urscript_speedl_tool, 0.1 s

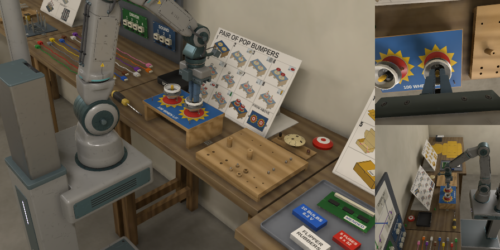R 32 703 1305, 0 100 -1, 65 -1 -76, 9. Base. Camera 821, 1 53 85, 100 -1 0

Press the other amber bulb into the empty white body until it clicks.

speedl(in_tool([0.000, 0.000, 0.000, 0.00, 0.00, 0.00]), a=5)
rq_move(255)
set_base([0.000, 0.000, 0.00])
